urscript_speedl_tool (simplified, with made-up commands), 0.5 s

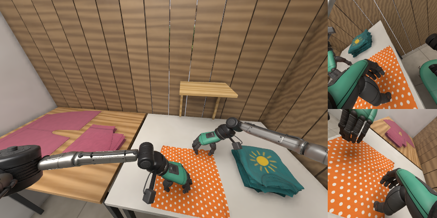R 205 507 378, 0 100 -1, -98 0 20, 50, tips 15 15 124, 21 79 125, 4 80 125, -13 80 122, -28 82 109. L 43 500 206, -1 100 -1, -100 -1 -1, 50, tips 15 -14 124, 21 -79 125, 4 -80 126, -12 -80 121, -28 -82 109. Base. Camera 1369, -1 52 85, 100 1 0

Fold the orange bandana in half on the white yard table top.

right: speedl(in_tool([-0.047, 0.091, 0.023, 0.00, -0.01, -0.02]), a=5)
right: rq_move(123)
right: set_thumb([0.000, 0.000, 0.000])
right: set_index([0.000, 0.000, 0.000])
right: set_middle([0.000, 0.000, 0.000])
right: set_ring([0.000, 0.000, 0.000])
right: set_little([0.000, 0.000, 0.000])
left: speedl(in_tool([0.058, -0.054, 0.030, 0.00, -0.01, 0.18]), a=5)
left: rq_move(121)
left: set_thumb([0.000, 0.000, 0.000])
left: set_index([0.000, 0.000, 0.000])
left: set_middle([0.000, 0.000, 0.000])
left: set_ring([0.000, 0.000, 0.000])
left: set_little([0.000, 0.000, 0.000])
set_base([0.000, 0.000, 0.000])
